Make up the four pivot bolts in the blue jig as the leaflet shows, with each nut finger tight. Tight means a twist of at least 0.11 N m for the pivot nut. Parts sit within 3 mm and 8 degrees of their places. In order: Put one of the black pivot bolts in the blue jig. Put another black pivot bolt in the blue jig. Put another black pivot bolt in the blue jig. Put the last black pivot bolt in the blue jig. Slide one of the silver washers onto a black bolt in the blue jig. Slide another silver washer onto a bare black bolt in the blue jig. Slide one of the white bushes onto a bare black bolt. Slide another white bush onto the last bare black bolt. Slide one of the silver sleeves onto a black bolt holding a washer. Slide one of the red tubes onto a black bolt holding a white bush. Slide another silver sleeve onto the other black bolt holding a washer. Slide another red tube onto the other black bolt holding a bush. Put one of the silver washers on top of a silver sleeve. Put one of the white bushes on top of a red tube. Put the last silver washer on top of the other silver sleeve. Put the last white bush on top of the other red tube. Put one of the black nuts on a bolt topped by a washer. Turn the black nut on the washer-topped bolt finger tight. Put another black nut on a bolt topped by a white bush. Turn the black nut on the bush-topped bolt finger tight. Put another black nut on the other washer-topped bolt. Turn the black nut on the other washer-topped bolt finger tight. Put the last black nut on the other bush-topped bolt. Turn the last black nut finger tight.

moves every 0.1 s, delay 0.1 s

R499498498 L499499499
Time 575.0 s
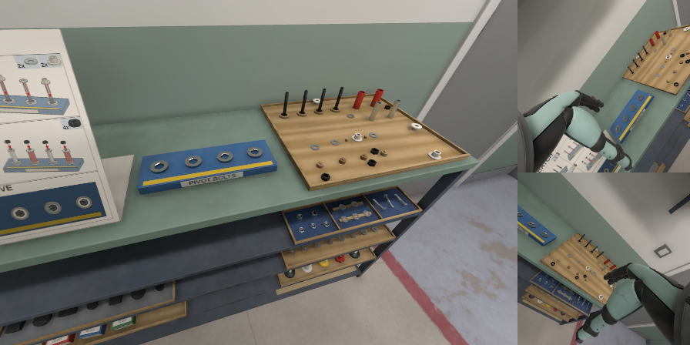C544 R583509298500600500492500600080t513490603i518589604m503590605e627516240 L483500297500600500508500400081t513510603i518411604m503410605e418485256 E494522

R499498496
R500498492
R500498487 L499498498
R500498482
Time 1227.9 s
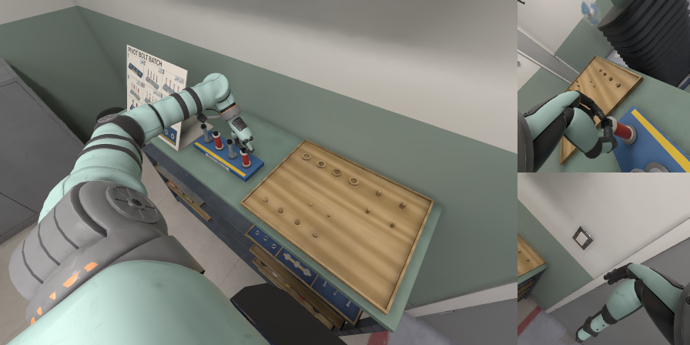C551 R627519247500600500565500576080t513490603i518589604m503590605e611518169 L483623378500600500427500568008t515475591i515448592m505462553e423571340 E540547

L499499499t500503501i500498500
Lt500504501i500496500
Lt500502500m500500502
Lm500500505
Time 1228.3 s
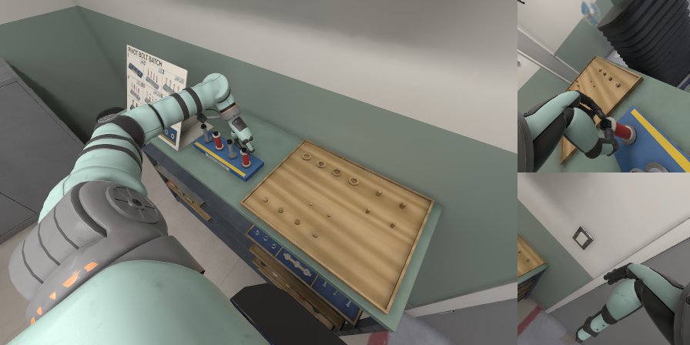C551 R627519247500600500565500576080t513490603i518589604m503590605e611518169 L483623378500600500427500568013t514479591i515444592m505462553e423571340 E540547

Lt500499499m500502506
L500498499501498500500m500501506
L500498499501481500500m500500505
L499499500500459500500
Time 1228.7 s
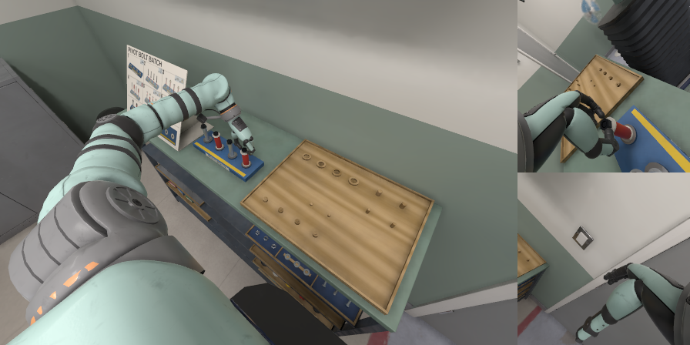C551 R627519247500600500565500576080t513490603i518589604m503590605e611518169 L483623378499600500419499558012t514478590i515444592m505464560e420570339 E540547

L498499500500448500500
L498498500501446499500
L499498500501449499500
L500498500501453499500
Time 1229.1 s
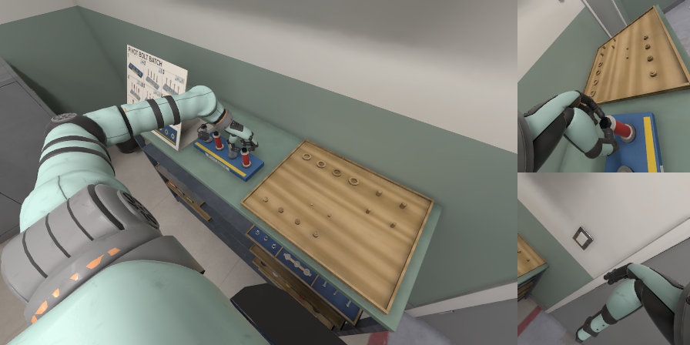C551 R627518247500600500565500576080t513490603i518589604m503590605e611518169 L483623379498600500402498483012t514478590i515443592m505463562e407560332 E540547

L500498499500455499500
L500498498500457499500e495492496
L500498498501458499500
L499498499501454499500e501528498
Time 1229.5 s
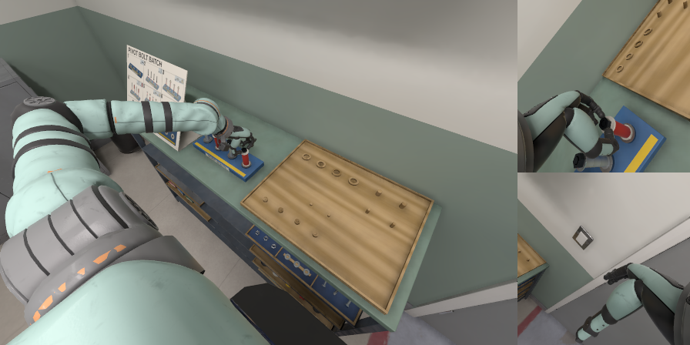C551 R627519247500600500565500576080t513490603i518589604m503590605e611518169 L483623378499600498434498425012t514478590i515443592m505463562e404555330 E540547

L498498500501450500500
L499497501502465500500
L500497500502486500500
hold
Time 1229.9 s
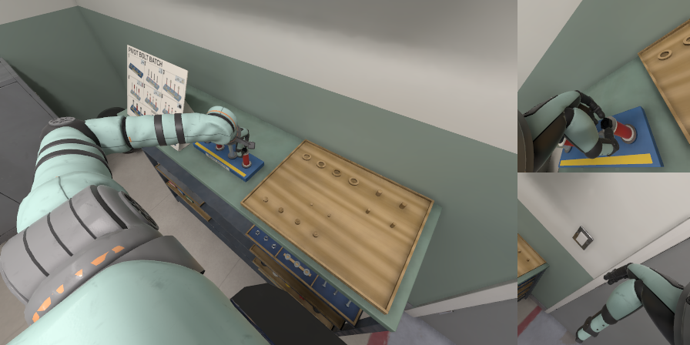C551 R627519247500600500565500576080t513490603i518589604m503590605e611518169 L483623378501600500478500402012t514478590i515443592m505463562e407565331 E540547

hold
Lt500498500i500502500
Lt500495500i500505500
Li500505500
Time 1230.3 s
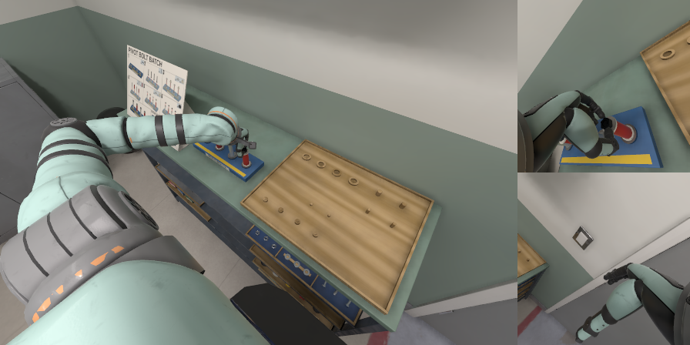C551 R627519247500600500565500576080t513490603i518589604m503590605e611518169 L483623378501600500478500402010t514477590i515445592m505463562e407565331 E540547

Li500505500
Lt500502500i500501499
Lt500500499i501503498
Lt500496498i501505497m500500497
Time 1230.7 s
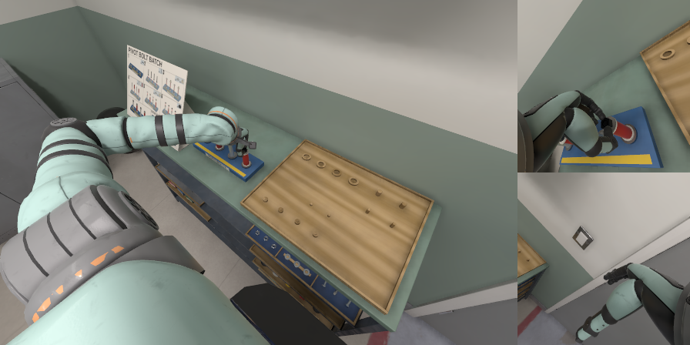C551 R627519247500600500565500576080t513490603i518589604m503590605e611518169 L483623378500600500478500402008t514476591i515448592m505463562e407565331 E540547

Lt501494497i501506497
L500499499500502500500
L500499499500519500500t501493498i501507498m500500497
L500499499499540501500
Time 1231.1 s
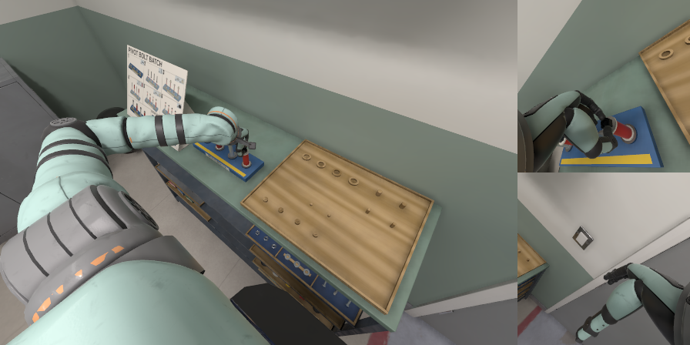C551 R627519247500600500565500576080t513490603i518589604m503590605e611518169 L483623378500600499466499406006t515475590i515449591m505463559e406563330 E540547

L500499498499547500500m500500497
L500500499500545499500m500500497e501474503
L499499501501543499500
L499499501500542500500e503512502
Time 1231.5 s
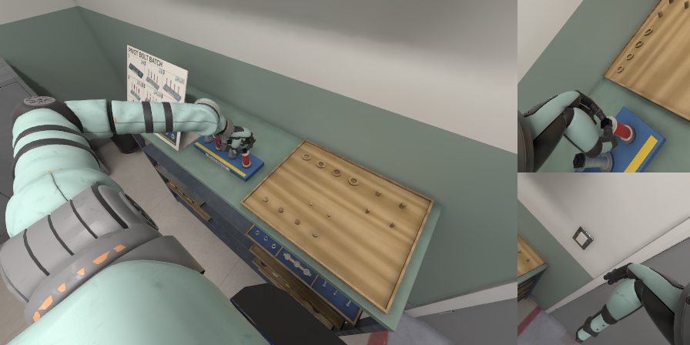C551 R627519248500600500565500576080t513490603i518589604m503590605e611518170 L483623378499600500414499450006t515475590i515449592m505463555e406553331 E540547

L500499500500543500500i501506497m500500498
L500499499500547499500
L500499498499551499500
L501499498499554499500
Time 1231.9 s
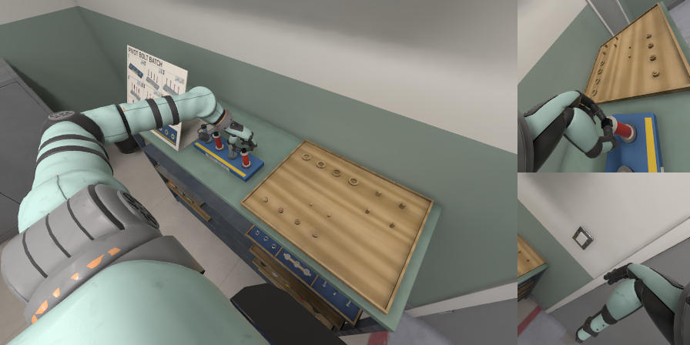C551 R627519247500600500565500576080t513490603i518589604m503590605e611518169 L483623378499600500402499519006t515475591i515449592m506463553e412566334 E540547

L501499498500554500500
L500499498500538501500
L500499499500516501500
hold
